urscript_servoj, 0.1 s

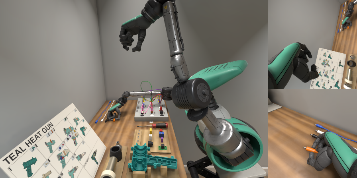R joints 108 61 -88 76 116 -54 6, 668 -277 -4, -10 48 -87, 98 19 0, 4, tips 18 33 106, 18 60 108, 6 44 74, -10 40 66, -22 39 60. L joints 155 12 -43 44 68 -116 -14, 479 134 508, 34 20 -92, -72 68 -12, 13, tips 17 -27 107, 17 -66 107, 6 -44 75, -10 -40 66, -21 -39 59. Torso joints 121. Base. Camera 403 765 536, 10 -96 -27, -99 -9 -5
servoj([1.8876, 1.0584, -1.5381, 1.3214, 2.0195, -0.9383, 0.1034]) # right
rq_move(245) # right
set_thumb([0.018, 0.033, 0.106]) # right
set_index([0.018, 0.060, 0.108]) # right
set_middle([0.006, 0.044, 0.074]) # right
set_ring([-0.010, 0.040, 0.066]) # right
set_little([-0.022, 0.039, 0.060]) # right
servoj([2.7132, 0.2068, -0.7507, 0.7663, 1.1825, -2.0175, -0.2511]) # left
rq_move(221) # left
set_thumb([0.017, -0.027, 0.107]) # left
set_index([0.017, -0.066, 0.107]) # left
set_middle([0.006, -0.044, 0.075]) # left
set_ring([-0.010, -0.040, 0.066]) # left
set_little([-0.021, -0.039, 0.059]) # left
set_torso([0.121])
set_base([0.000, 0.000, 0.0000])

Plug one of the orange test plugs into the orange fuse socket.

servoj([1.8856, 1.0590, -1.5411, 1.3231, 2.0177, -0.9392, 0.1058]) # right
rq_move(255) # right
set_thumb([0.018, 0.036, 0.106]) # right
set_index([0.019, 0.055, 0.108]) # right
set_little([-0.021, 0.038, 0.059]) # right
servoj([2.7150, 0.2047, -0.7515, 0.7621, 1.1817, -2.0165, -0.2528]) # left
rq_move(222) # left
set_index([0.017, -0.067, 0.107]) # left
set_middle([0.006, -0.043, 0.075]) # left
